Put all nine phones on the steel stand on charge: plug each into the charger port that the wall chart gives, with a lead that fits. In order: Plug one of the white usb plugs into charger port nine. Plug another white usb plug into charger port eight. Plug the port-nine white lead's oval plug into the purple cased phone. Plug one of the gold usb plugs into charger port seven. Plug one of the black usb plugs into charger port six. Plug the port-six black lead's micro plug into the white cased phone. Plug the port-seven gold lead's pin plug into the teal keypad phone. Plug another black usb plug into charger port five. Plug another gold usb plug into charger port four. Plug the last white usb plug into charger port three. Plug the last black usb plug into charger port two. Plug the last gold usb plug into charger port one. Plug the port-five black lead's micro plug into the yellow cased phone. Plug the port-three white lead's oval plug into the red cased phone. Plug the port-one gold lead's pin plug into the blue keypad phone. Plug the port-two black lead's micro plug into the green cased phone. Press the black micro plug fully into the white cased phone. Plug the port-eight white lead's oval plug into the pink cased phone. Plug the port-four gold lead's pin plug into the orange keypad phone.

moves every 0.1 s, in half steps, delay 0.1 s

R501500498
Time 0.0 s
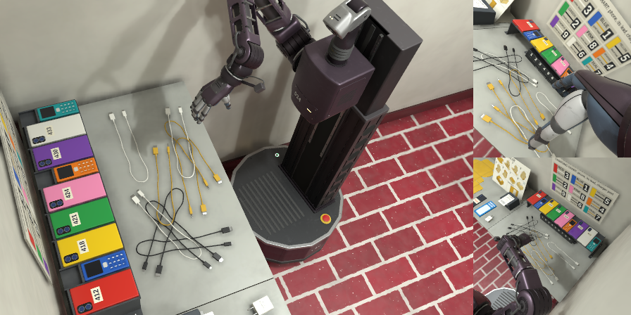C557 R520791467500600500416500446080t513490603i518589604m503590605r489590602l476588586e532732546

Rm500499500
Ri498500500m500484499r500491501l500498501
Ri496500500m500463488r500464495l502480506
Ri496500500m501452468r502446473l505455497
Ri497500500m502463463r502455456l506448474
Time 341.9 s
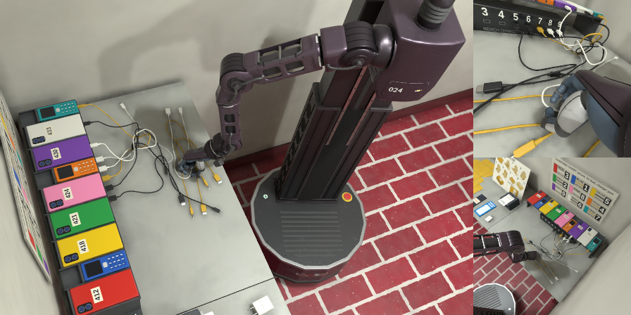C557 R506862456486591460406500533002t515528591i515550592m505536562r491534555l482533550e533758476

Ri501495500
Rt500502500i501495500
Rt500503500i501495499
Rt499504500i500495499
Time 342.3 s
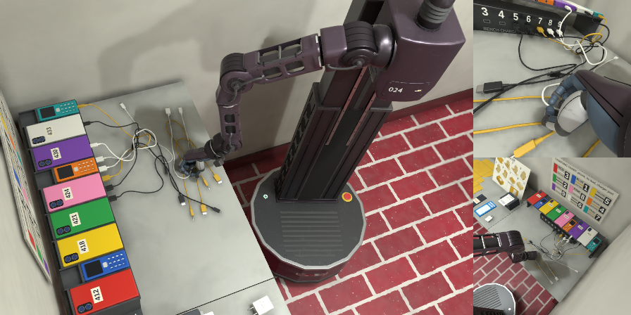C557 R506862456486591460406500533000t515531591i516545592m505536562r491534555l482533550e533758476

Rt499504500i500495499
Rt499504500i500495498
Rt500502499i501497498
Rt500505497i501494496m500500498r500500499l500500499
Rt501508495i502492494m500500497r500500497l500500498
hold
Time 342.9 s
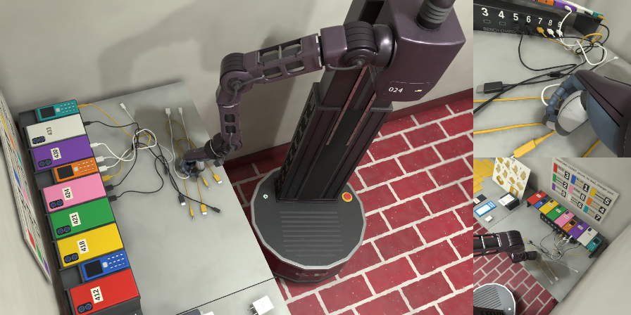C557 R506862456486591460406500533000t515532591i516543592m505537561r491534554l482533549e533758476

Rm500500497l501500498
Rm500500497r500500498l501500498
R502496499498498501500t500506497i501494496r500500498
R503488497496496501500t500504498i501496497m500500497r500500498l500500498
R504476493494492501500r500501498
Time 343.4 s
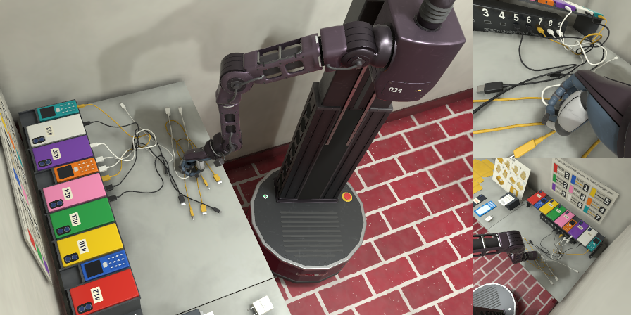C557 R506861456486590459405500532000t515532591i516543592m505537557r492533551l483533547e533758476

R507466487491490502500l500501499
R510456482489488502500
R512444474489486502500r500501500
R512436468489486502500i501495497
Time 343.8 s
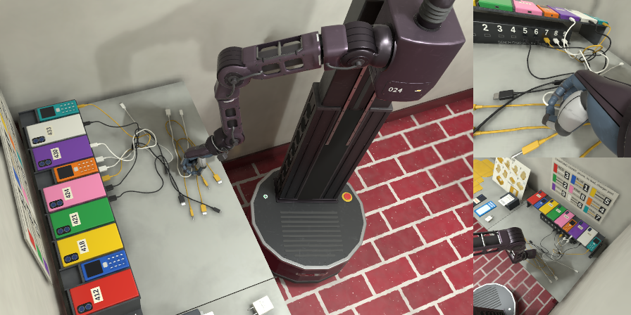C557 R507854453489587453403501525000t515532591i516544592m505537555r492534550l482534545e530753476

R512436466487486501500t500505498i501494497r500501499l500500499
R515438464487486501500t500506497m500501499l500501499
R515438464489488502500i501493496r500501498l500501498
R513438462491488502500t500507496i501492495m500501498
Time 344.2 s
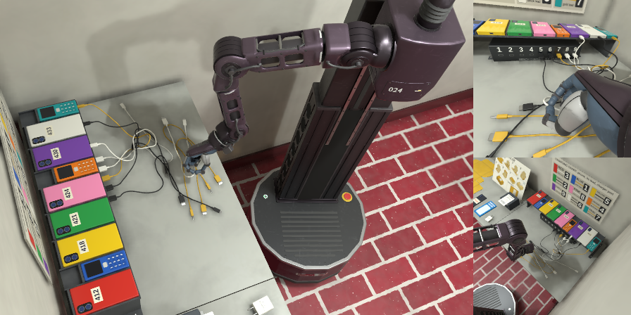C557 R510840446493583445401502516000t515532591i516543592m505537555r492535549l482534545e527742475

R511438462491488502500t501508496i502492495r500501498
R512438460490488500500t500507496i501493495
R510438459490490500500t500506497i500494496
R510438459491490502500
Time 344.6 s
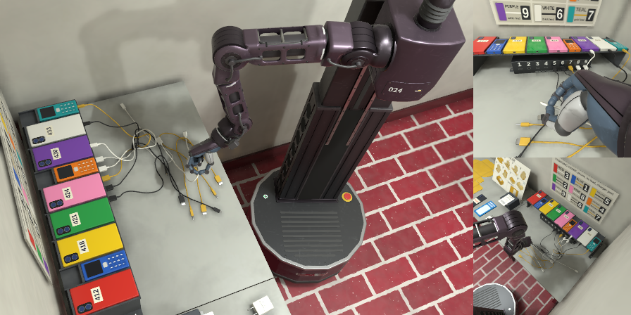C557 R512828438497580440400502508000t515532591i516543592m506538553r492536547l482535543e525731472

R508438459491490502500t500504498i500496497m500500501r500499501
R507446461492490500500i497497498l500500501
R506454466492492500500m500499502r500499502
R505468477496494501500l501499502
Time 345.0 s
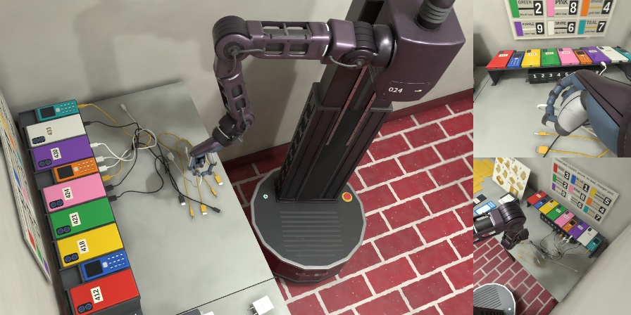C557 R514816429500576435400501501000t515531591i517543592m505538554r492535548l482535544e525721470

Rt500504498
Rm500500501
hold
hold
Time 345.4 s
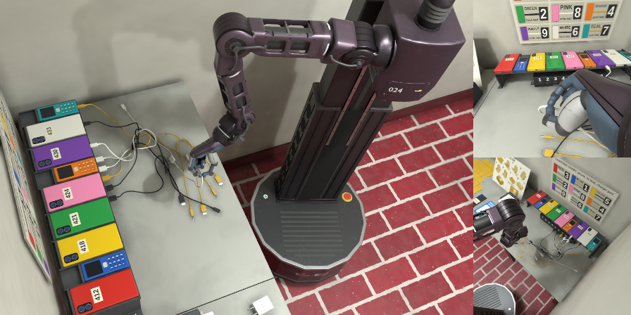C557 R514813427501575434400501499000t515531591i517543592m505537556r492535549l482534545e525718470

hold
R501484488496496499500
R502466474494494499500
R501450461492492500500r500500501
